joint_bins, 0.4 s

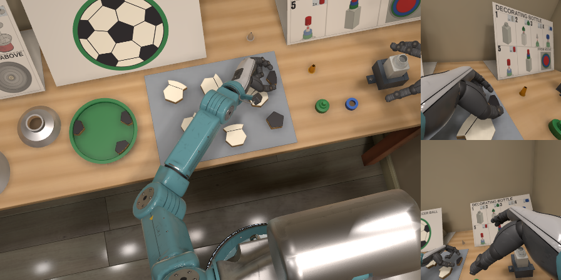R joints -3 41 29 137 65 -64 55, 437 -297 271, 36 72 -59, 92 -36 13, 96, tips 15 -12 123, 21 106 124, 4 106 125. L joints 46 11 -54 71 47 -32 50, 565 -73 44, -7 -75 -66, -100 10 0, 25, tips 15 -19 125, 15 -75 126, 6 -43 74. Torso joints 312. Base. Camera 106 194 1352, 24 -5 -97, -22 -98 0

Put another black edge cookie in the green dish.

128 128 128 128 128 128 128 255 128 128 128 128 128 128 128 128 128 131 120 124 108 139 139 115 74 128 129 128 128 127 128 128 128 128 128 128 128 128
